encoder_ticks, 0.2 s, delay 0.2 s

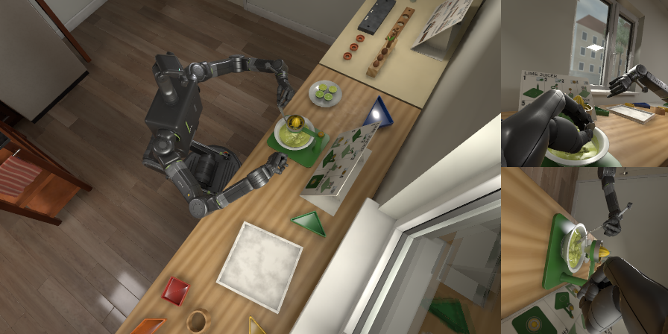R joints 77 42 -45 85 100 -70 -93, 608 -162 182, 72 24 -65, -35 93 -4, 0, tips 21 44 80, 17 48 124, 6 43 75, -10 40 67, -22 39 60. L joints 46 50 -26 93 130 -54 -18, 511 175 165, -12 -87 -47, -73 40 -55, 0, tips 15 -39 124, 24 -50 125, 6 -52 125, -10 -42 56, -22 -42 51. Torso joints 244. Base. Camera 664 -687 1387, -16 37 -92, 97 24 -8
2928,2525,1533,3017,3182,1252,988,0,21,44,80,17,48,124,6,43,75,-10,40,67,-22,39,60,2573,2619,1754,3101,3530,1429,1844,0,15,-39,124,24,-50,125,6,-52,125,-10,-42,56,-22,-42,51,244,0,0,2048

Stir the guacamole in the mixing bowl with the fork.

2928,2525,1533,3016,3182,1252,987,0,21,44,80,17,48,125,6,43,75,-10,40,66,-22,39,60,2593,2650,1713,3189,3480,1482,1964,0,17,-55,117,22,-43,122,6,-44,121,-11,-42,56,-21,-41,51,244,0,0,2048
